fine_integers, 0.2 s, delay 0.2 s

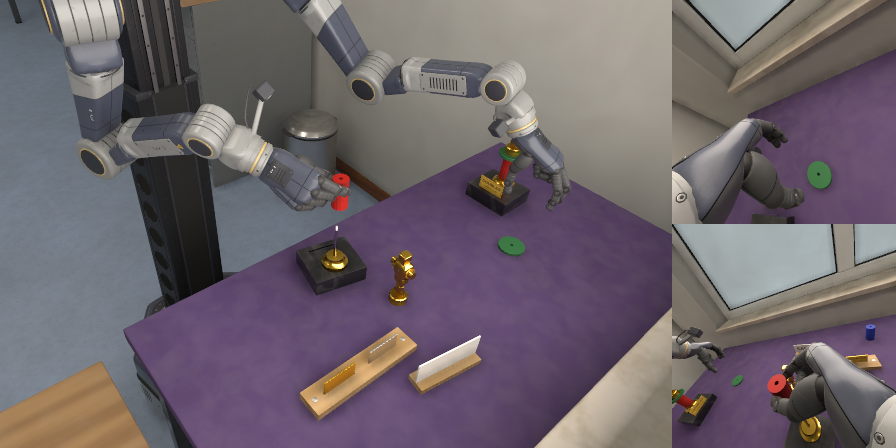R 440 -1 226, 24 81 -54, 96 -29 0, 13, tips 15 26 125, 15 64 126, 7 45 63, -10 42 56, -22 42 51. L 664 337 142, 0 -1 -100, -97 -23 0, 71, tips 15 -3 124, 24 -90 125, 7 -90 125, -10 -40 66, -21 -39 60. Base. Camera 910 -579 774, -48 59 -65, 75 66 5
44018,-118,22617,-18780,-13961,-10308,1315,1482,2623,12463,1535,6403,12566,676,4473,6311,-967,4196,5596,-2192,4176,5089,66445,33725,14247,24563,-19512,72,7149,1524,-340,12417,2395,-8968,12538,663,-9011,12542,-971,-3993,6634,-2117,-3924,5986,0,0,0

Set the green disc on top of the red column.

43923,-545,20657,-18785,-13964,-10310,0,1645,4461,11975,1822,4678,12062,671,4430,6315,-976,4213,5584,-2159,4178,5077,66473,33508,11583,24565,-19520,61,7183,1527,-320,12414,2393,-8986,12537,660,-9028,12543,-975,-3986,6581,-2097,-3932,5981,2,-23,-1
